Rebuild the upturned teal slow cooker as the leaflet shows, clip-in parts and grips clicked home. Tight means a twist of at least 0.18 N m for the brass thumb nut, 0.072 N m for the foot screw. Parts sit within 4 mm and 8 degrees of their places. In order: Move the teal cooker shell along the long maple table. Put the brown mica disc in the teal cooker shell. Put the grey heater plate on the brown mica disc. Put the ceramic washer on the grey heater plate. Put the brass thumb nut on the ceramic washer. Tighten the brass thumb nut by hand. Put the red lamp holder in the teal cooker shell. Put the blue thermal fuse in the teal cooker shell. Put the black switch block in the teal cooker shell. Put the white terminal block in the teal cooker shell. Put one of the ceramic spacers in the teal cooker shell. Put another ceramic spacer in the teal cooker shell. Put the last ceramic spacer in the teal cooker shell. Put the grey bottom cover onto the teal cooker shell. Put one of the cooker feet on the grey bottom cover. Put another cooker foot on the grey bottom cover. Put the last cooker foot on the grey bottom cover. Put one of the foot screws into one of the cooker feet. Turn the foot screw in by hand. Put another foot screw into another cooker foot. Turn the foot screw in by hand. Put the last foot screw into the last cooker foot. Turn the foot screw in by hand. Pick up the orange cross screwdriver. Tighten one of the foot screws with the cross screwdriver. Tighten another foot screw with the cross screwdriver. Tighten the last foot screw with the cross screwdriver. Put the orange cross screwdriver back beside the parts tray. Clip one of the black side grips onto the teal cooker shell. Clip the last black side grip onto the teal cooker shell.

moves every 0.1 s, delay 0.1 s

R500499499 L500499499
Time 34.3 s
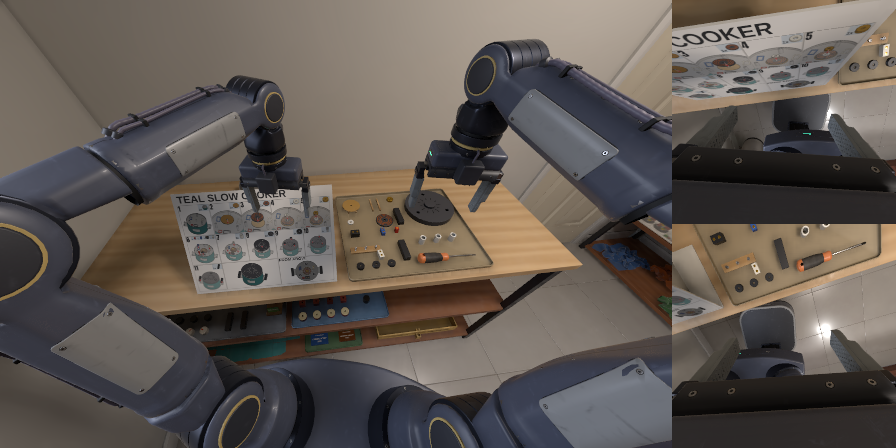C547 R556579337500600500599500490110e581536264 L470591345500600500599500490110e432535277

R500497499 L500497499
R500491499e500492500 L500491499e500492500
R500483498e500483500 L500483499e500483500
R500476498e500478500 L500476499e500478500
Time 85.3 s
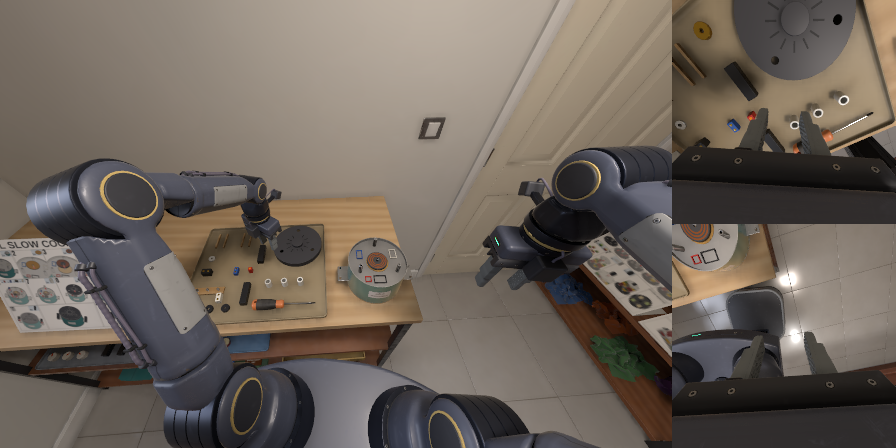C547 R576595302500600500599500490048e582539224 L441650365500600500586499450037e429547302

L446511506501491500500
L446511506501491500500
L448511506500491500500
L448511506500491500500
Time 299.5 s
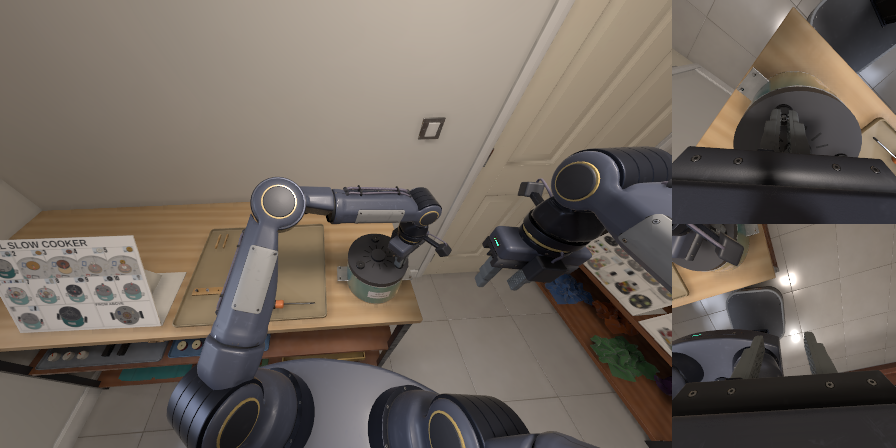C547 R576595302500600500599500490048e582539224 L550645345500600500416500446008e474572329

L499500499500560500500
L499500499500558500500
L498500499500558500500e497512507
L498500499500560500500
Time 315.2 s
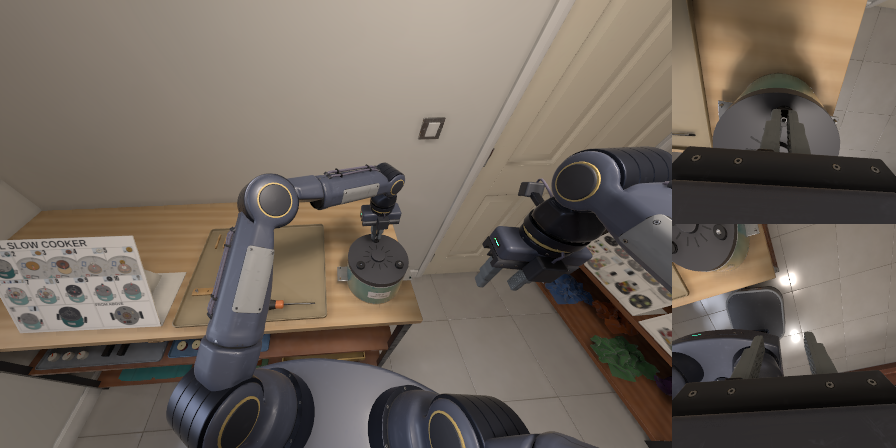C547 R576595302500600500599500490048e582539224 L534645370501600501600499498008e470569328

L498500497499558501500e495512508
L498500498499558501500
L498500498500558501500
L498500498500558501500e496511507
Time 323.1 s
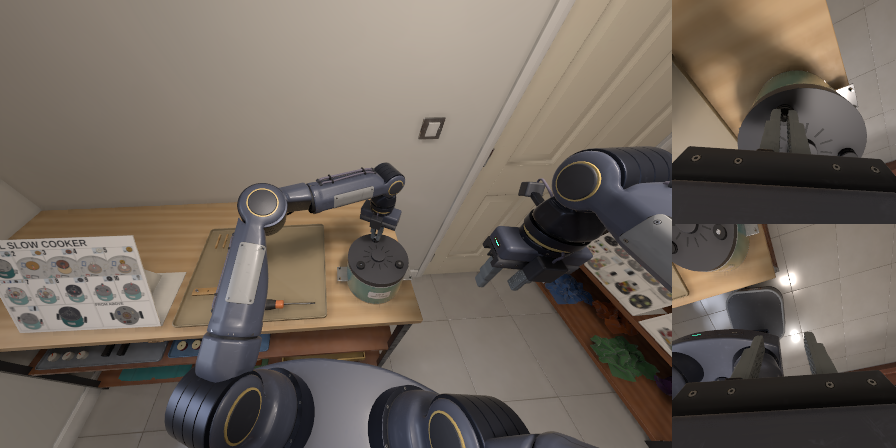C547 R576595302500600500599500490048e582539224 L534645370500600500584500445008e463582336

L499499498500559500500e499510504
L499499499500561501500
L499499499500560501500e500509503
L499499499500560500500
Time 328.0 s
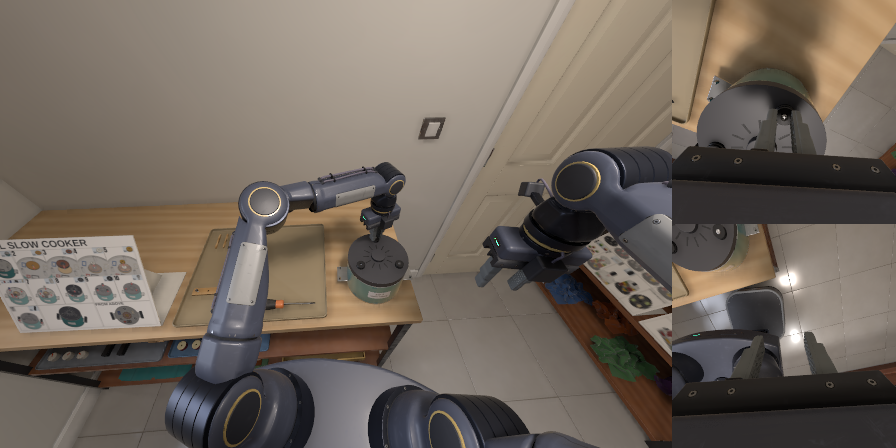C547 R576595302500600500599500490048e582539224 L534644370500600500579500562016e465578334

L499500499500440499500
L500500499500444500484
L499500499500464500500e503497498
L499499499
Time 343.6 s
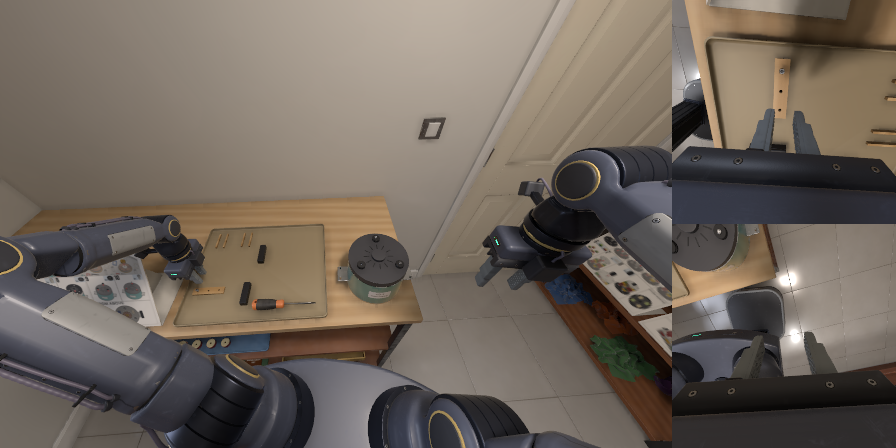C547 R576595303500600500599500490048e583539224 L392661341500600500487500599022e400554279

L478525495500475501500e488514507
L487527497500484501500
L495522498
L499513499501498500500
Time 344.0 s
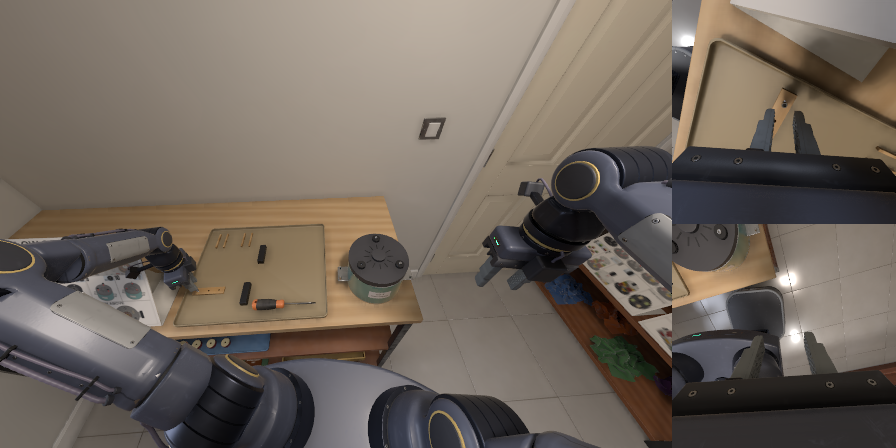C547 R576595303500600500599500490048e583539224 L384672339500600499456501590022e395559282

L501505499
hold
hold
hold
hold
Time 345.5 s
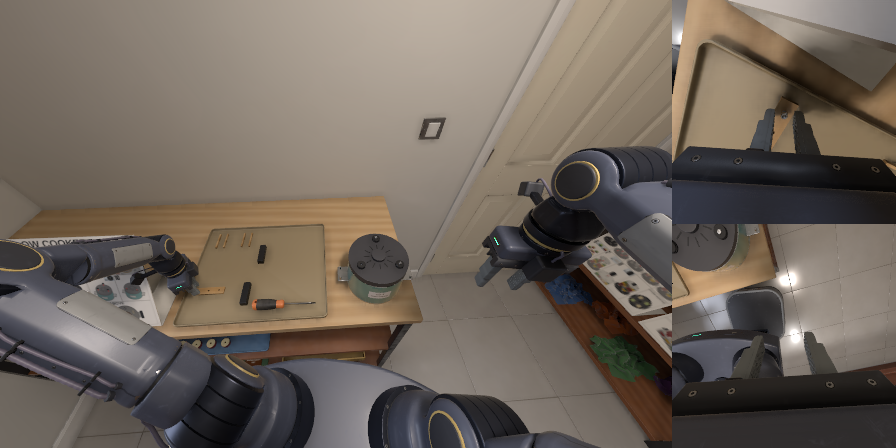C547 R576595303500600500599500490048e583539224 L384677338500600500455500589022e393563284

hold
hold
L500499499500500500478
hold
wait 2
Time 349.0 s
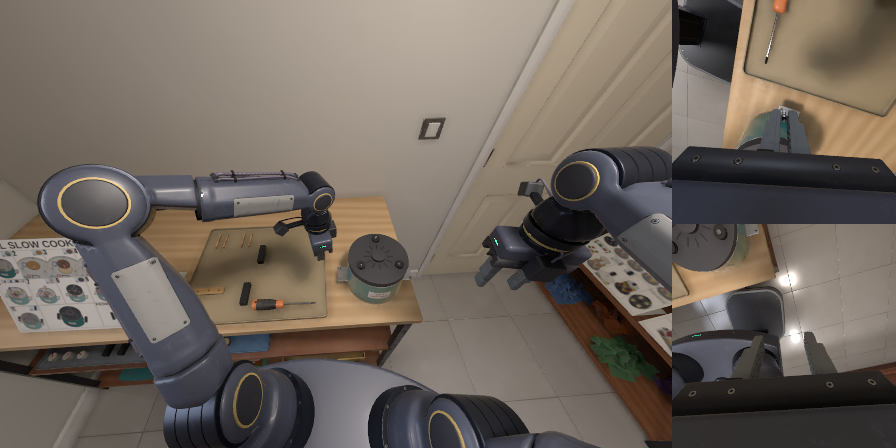C547 R576595303500600500599500490048e582539224 L493633343500600499472500596008e427549305

L554497501501502499500e548497512
L551499501500502499500e549496506
L545502501500502499500e547497503
L529507500501502500500e533497499
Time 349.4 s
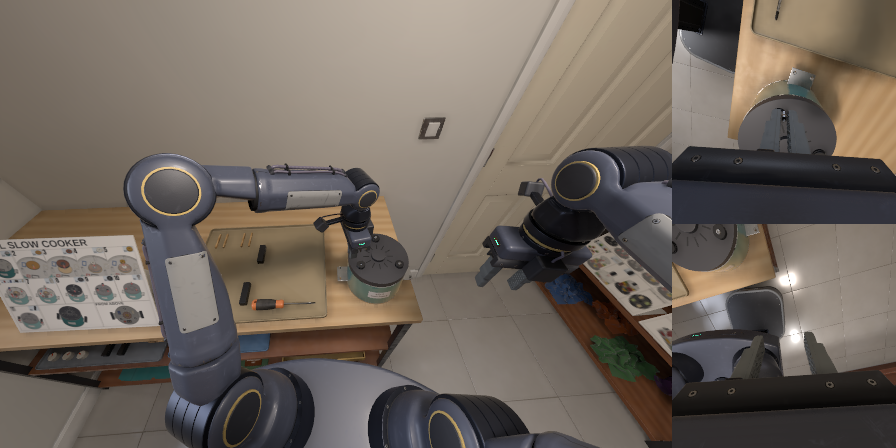C547 R576595302500600500599500490048e582539224 L516632344500600499475501597008e446549311

L512510500e519498498
L502508499e507499498
L499503499
hold
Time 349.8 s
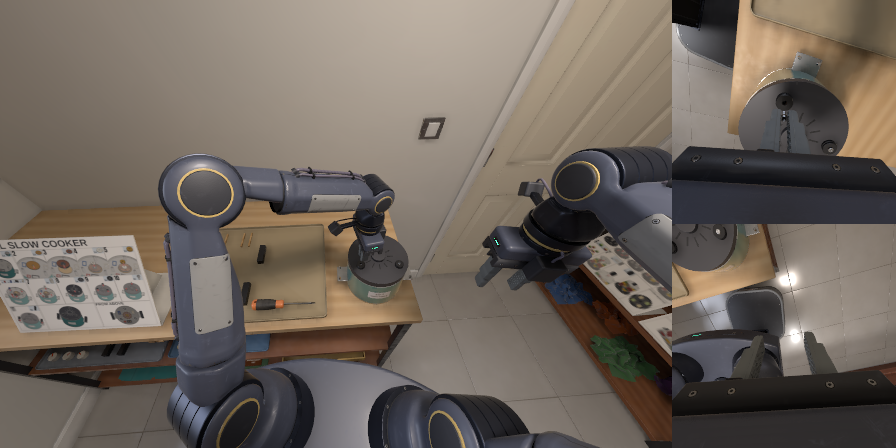C547 R576595302500600500599500490048e582539224 L521636344499600500476500597008e457548311

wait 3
L498500499
hold
L498499499
hold
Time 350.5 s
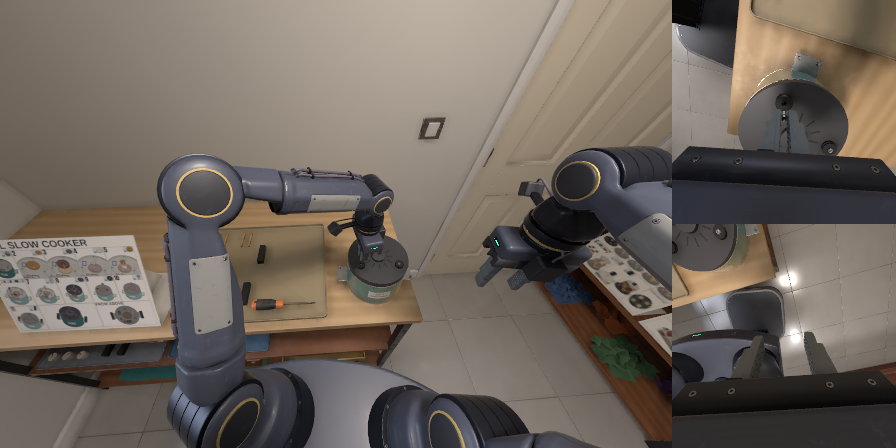C547 R576595302500600500599500490048e582539224 L521636344500600500476500597008e456548311

hold
L499505498
L498509498e504499499
L498512499e505499498
L499511499500500499500e505500499
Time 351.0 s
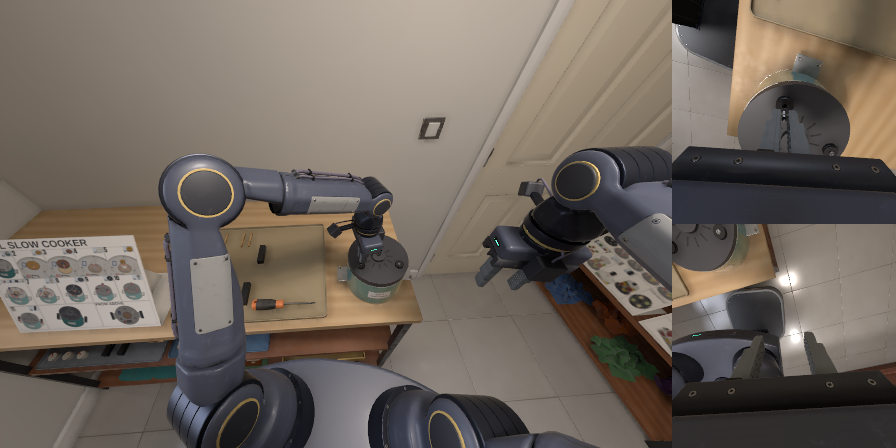C547 R576595302500600500599500490048e582539224 L520638344499600500476500597008e457548311

L498510499e504501501
L499507499
L499506499
L499505500e505500499
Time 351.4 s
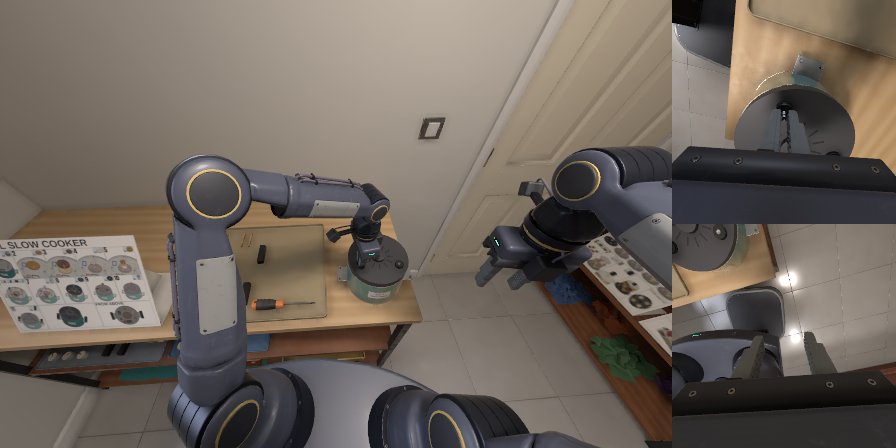C547 R576595302500600500599500490048e582539224 L520642344500600500477500597008e459548311

L499505500e506498497
L500504499e506498497
hold
hold
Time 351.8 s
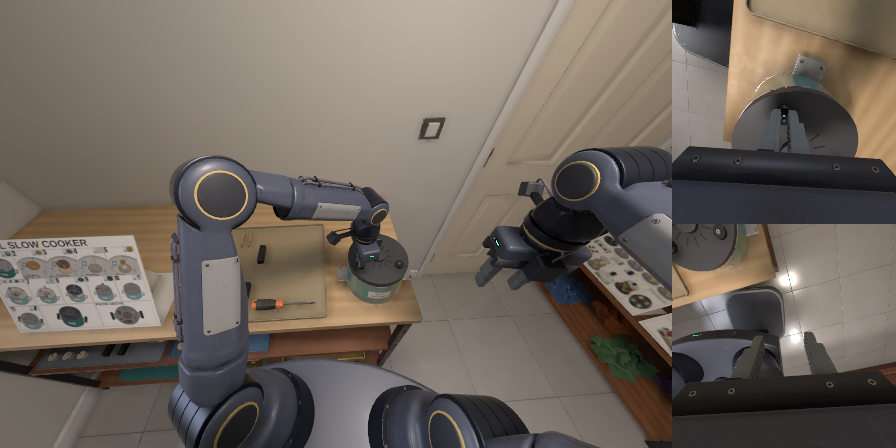C547 R576595302500600500599500490048e582539224 L520644344500600500476500597008e461548310

L500501499500524500500
L500501499500547500500
L500501499500558500500e488510513
L500501498500558500500
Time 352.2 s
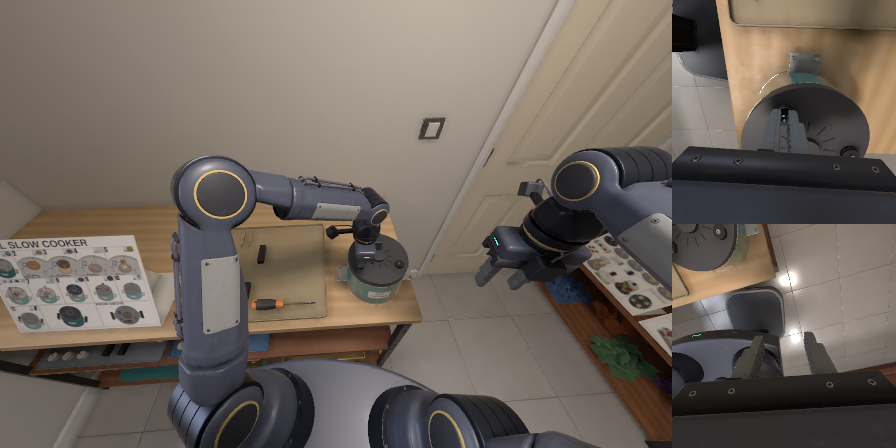C547 R576595303500600500599500490048e582539224 L520644344500600500510500600008e459549312

L500501498500559500500
L500501498500559500500
L499501498500559500500e488512514
L499501498499559500500
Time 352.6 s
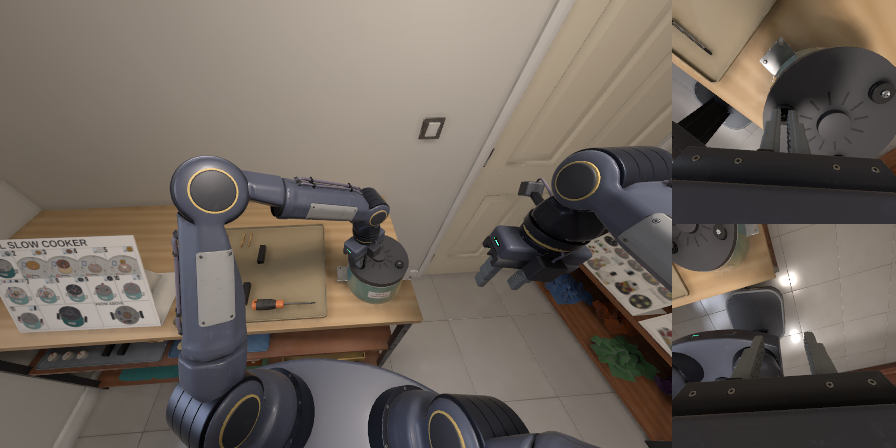C547 R576595302500600500599500490048e582539224 L520644344500600501581500559008e455553316

L499501497499559500500
L499501497499558500500
L499501497499559500500e490515513
L498500497500560500500
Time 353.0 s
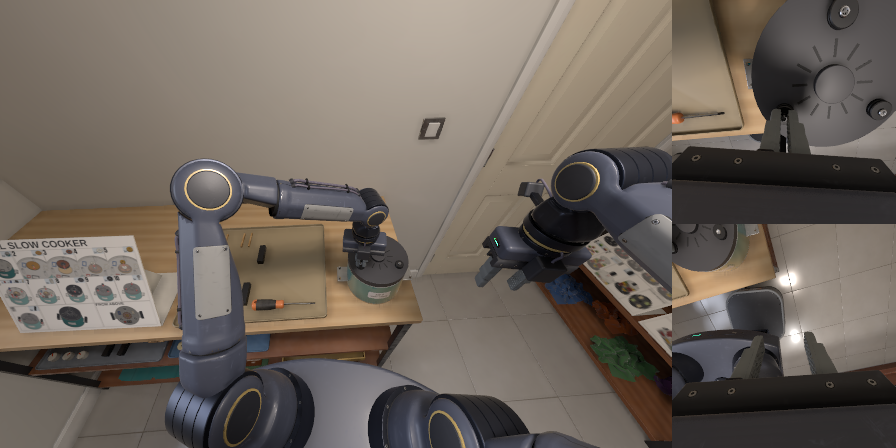C547 R576595302500600500599500490048e582539224 L520645344500600501598500478008e451558321

L498500498500559500500
L498500498500559501500e492517512
L498500498500558501500
L498500498499559501500
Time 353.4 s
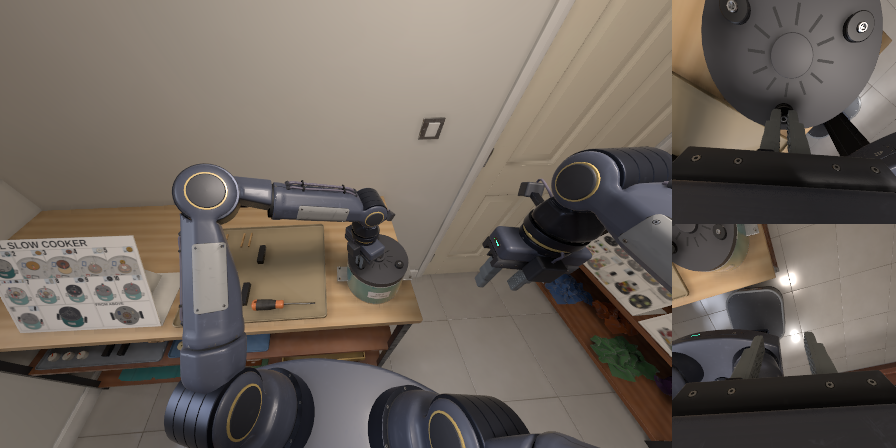C547 R576595302500600500599500490048e582539224 L520645344500600501547500412008e447563325

L498500498500559501500e494516511
L497500498500559500500
L497500499500560500500
L498500499500559501500e496517510
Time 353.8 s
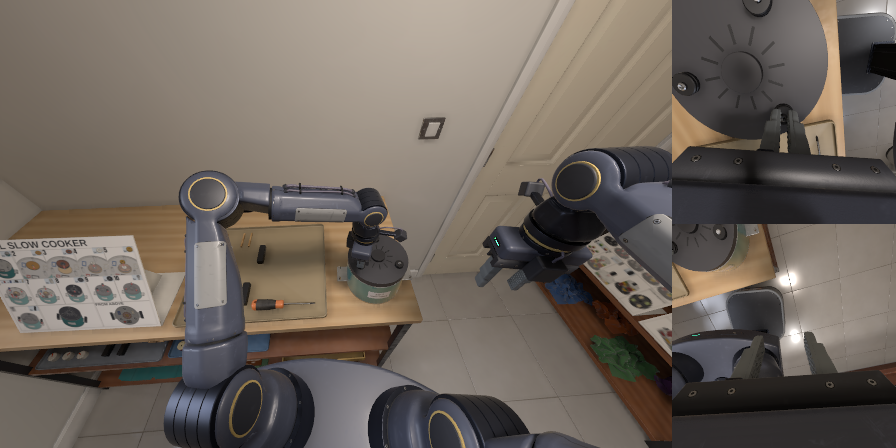C547 R576595302500600500599500490048e582539224 L520645344501600500455501411008e444571330

L498500499500559501500
L498500499500558500500
L498500500500558500500e497517508
L498500500500559500500
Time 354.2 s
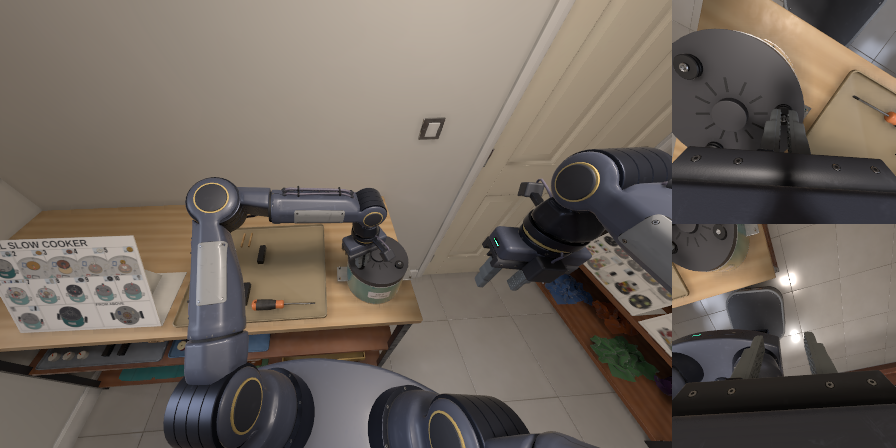C547 R576595302500600500599500490048e582539224 L520645344500600500406500466008e443576333

L498500500500559500500e499517507
L499500500501559500500
L499500500501557500500e499516506
L499500500500553500500
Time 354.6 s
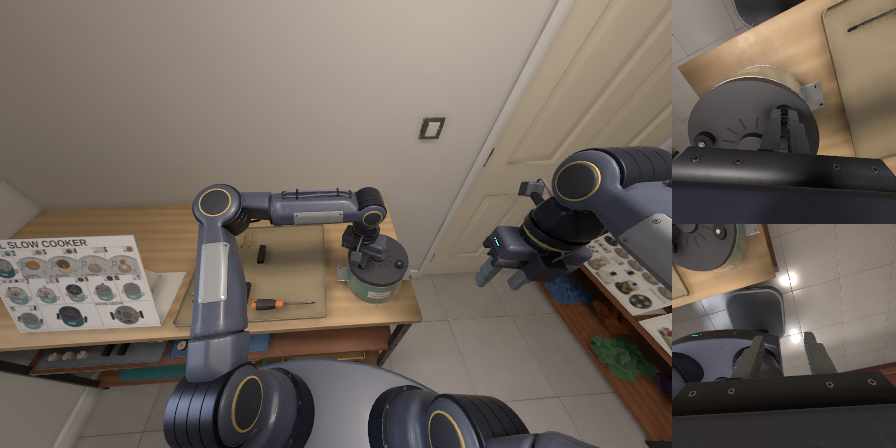C547 R576595302500600500599500490048e582539224 L520644344500600500413500550008e442582336

L499500500500534500500
L499500499500514500500
hold
hold
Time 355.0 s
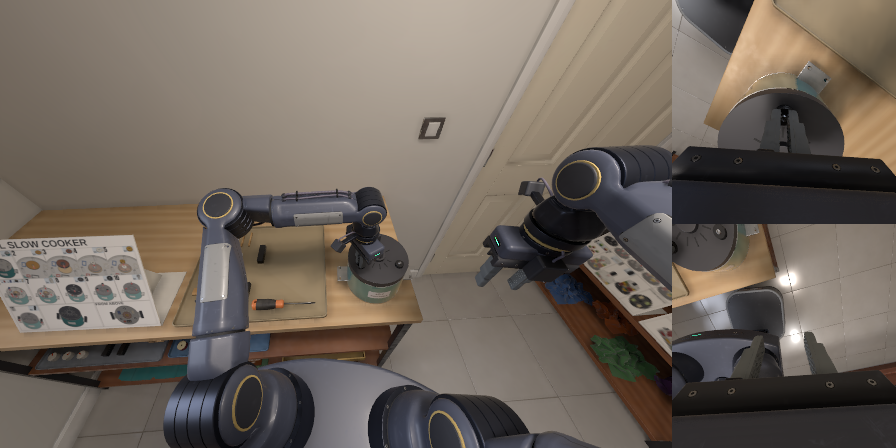C547 R576595302500600500599500490048e582539224 L520644344500600500449500586008e442586338

L499500499500500500510
L499500499500500500508
hold
hold
hold
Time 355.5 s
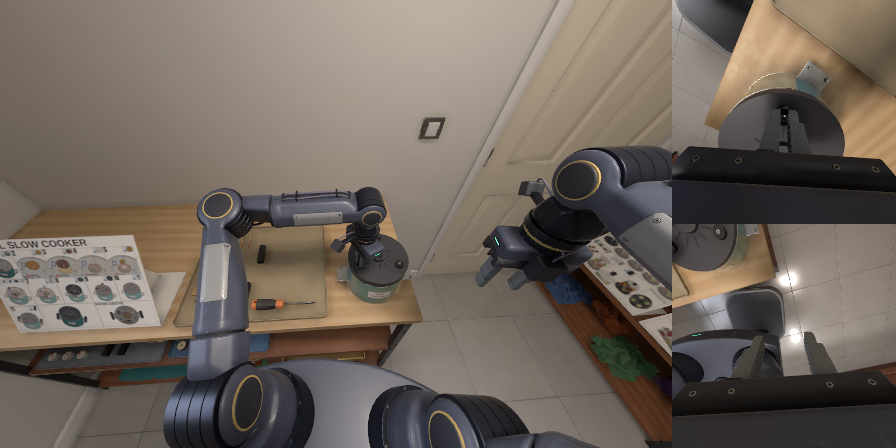C547 R576595302500600500599500490048e582539224 L520644344500600500449500586015e442586337

hold
L500499499500496500500
L500499499500475500500e501496499
L499498499501453500500
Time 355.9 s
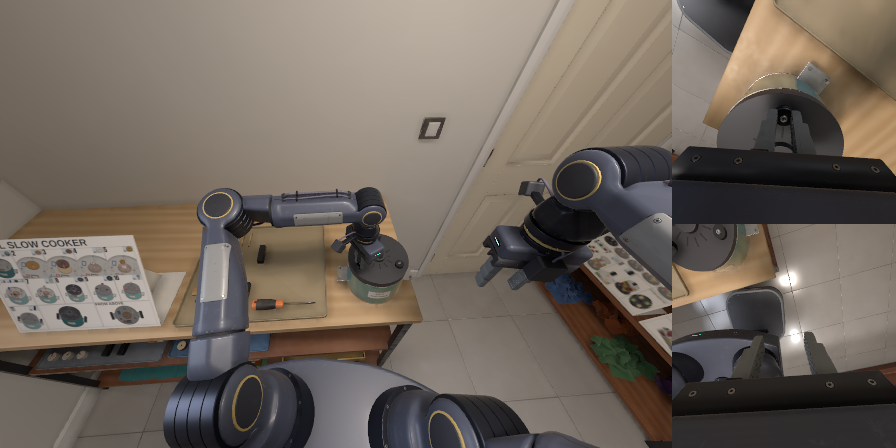C547 R576595302500600500599500490048e582539224 L520645344500600500444500583016e442586337

L499499499501442500500e500486495
L499499499500440500500
L499499499500440500500e502487494
L499499499500441500500
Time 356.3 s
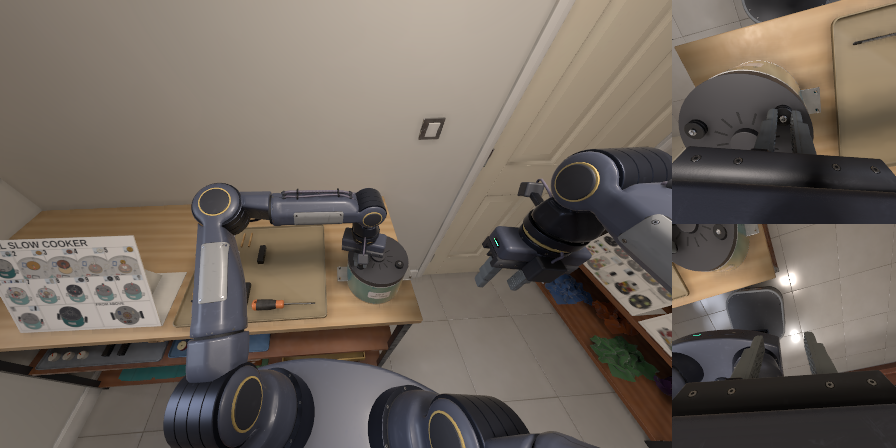C547 R576595302500600500599500490048e582539224 L520645344500600500401500514016e443581335

L500499499500440500500
L500498499500439500500e503485493
L500499499500439500500
L499500499500440500500
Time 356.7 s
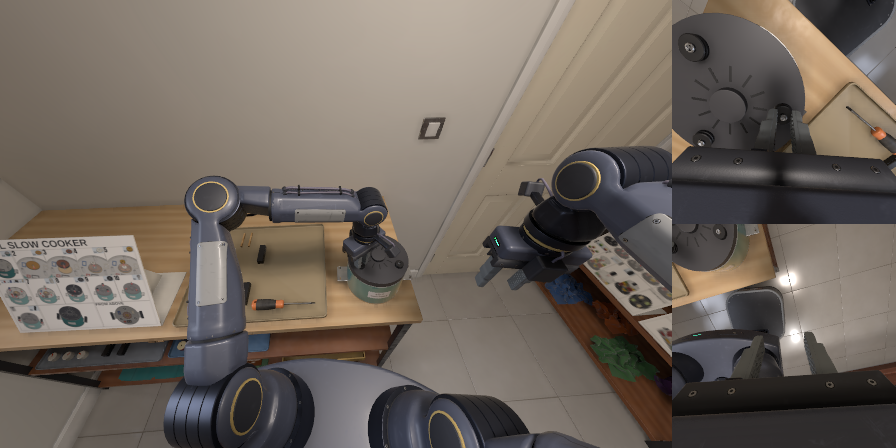C547 R576595302500600500599500490048e582539224 L520644344500600500427500432016e444574332

L499499499500441500500e504485491
L499499499500439500500
L500499499500439500500e505486491
L499499499501439500500
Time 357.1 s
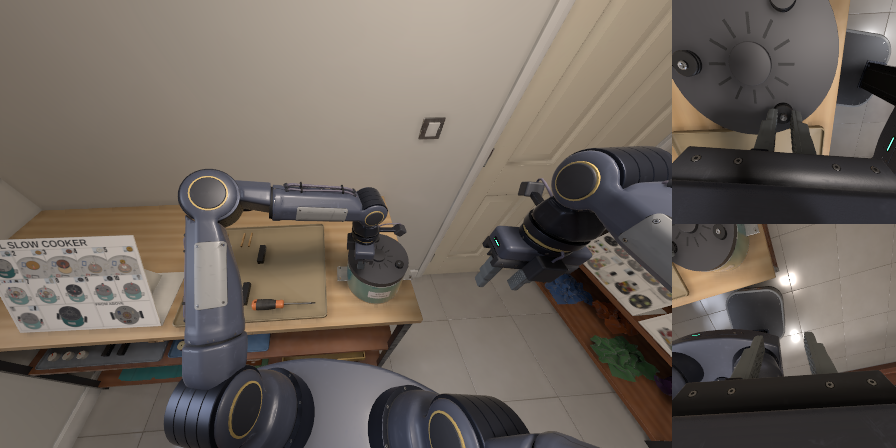C547 R576595302500600500599500490048e582539224 L520645344500600500506500400016e446568328

L499499499500440500500
L499499499500439500500e506487490
L500499499500441500500
L500499499500439500500
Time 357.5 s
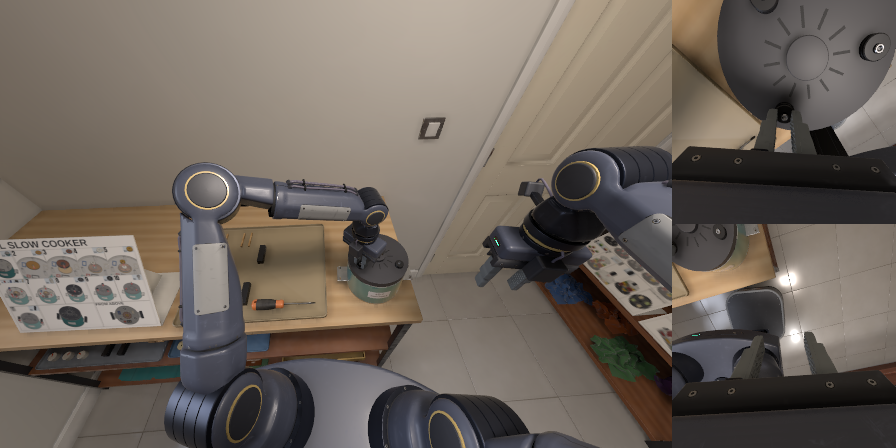C547 R576595302500600500599500490048e582539224 L520644344500600500581500441016e448561324

L500499499500439499500e508487489
L499499499500441500500
L499499499500440500500
L499499499501440500500e509489489
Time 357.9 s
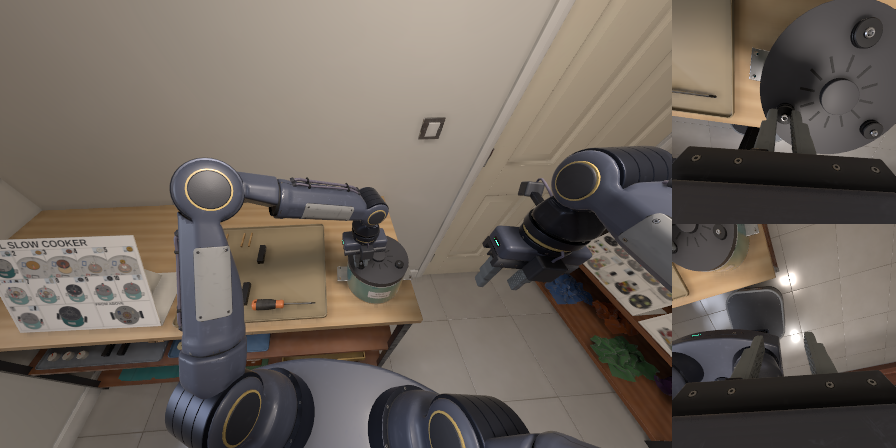C547 R576595302500600500599500490048e582539224 L520644344500600500597500526016e452556319

L499500499500441500500
L499500499500440500500
L499499499500440500500
L500499499501444500484e509492490
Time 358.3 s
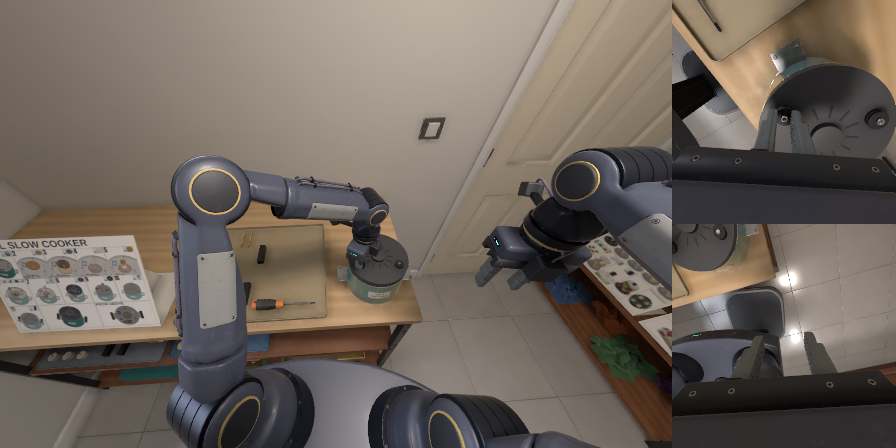C547 R576595302500600500599500490048e582539224 L520645344500600500543500590016e457551314

L499500499501463500500
L499500499500487500500
hold
hold
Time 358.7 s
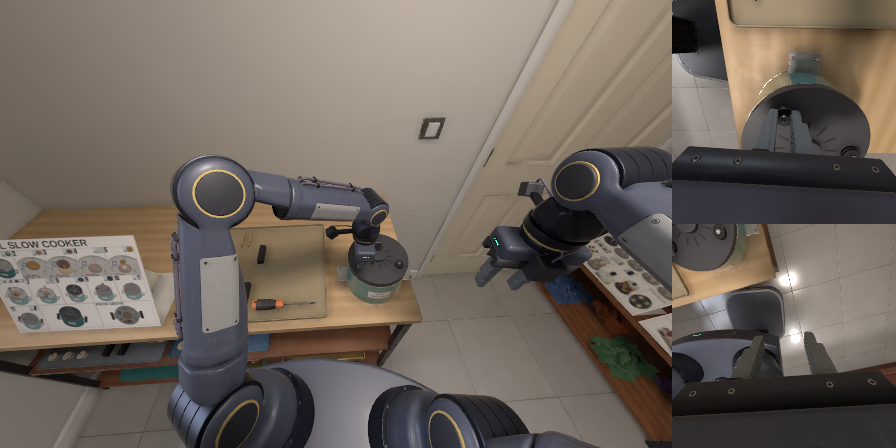C547 R576595302500600500599500490048e582539224 L520645344500600500500500600009e459549312

hold
L499500499500504499500
L499500499500525499500
L499500499500547500500
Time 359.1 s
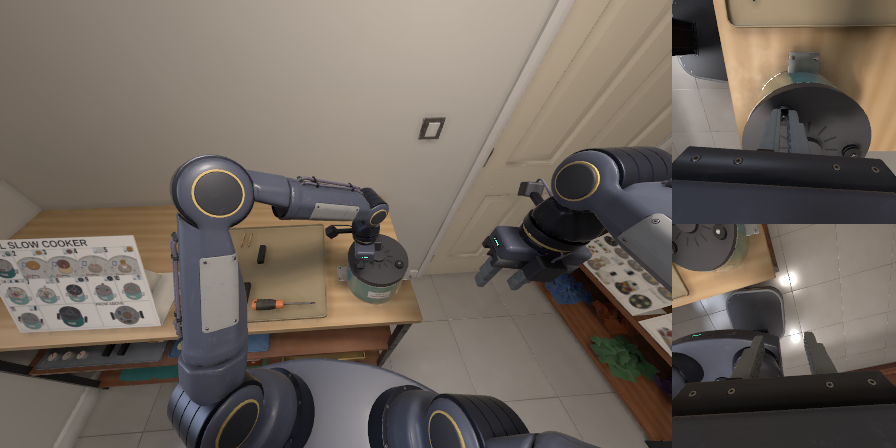C547 R576595302500600500599500490048e582539224 L520645344500600500507500600008e459549312

L499500498500557500500
L499500498500560500500e489512513
L499500498500560500500
L499500498500561500500
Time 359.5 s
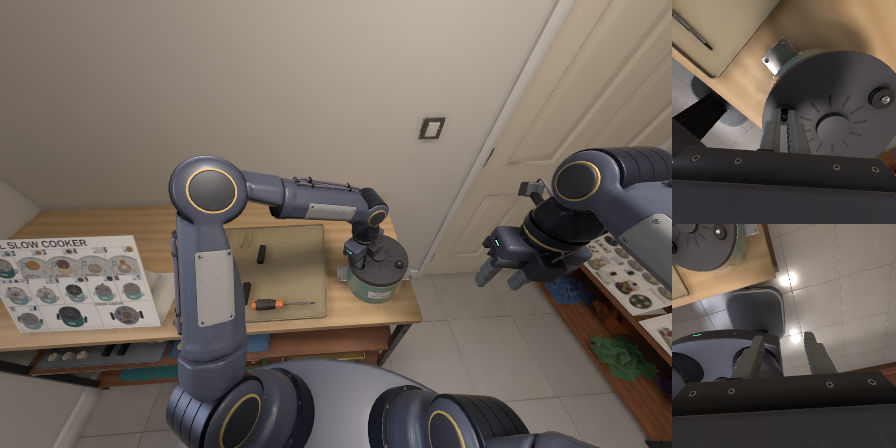C547 R576595302500600500599500490048e582539224 L520644344500600500579500562008e455552315

L499500498500560500500e491513513
L499500498500561500500
L499500498500559501500
L499500498500560501500e492515513
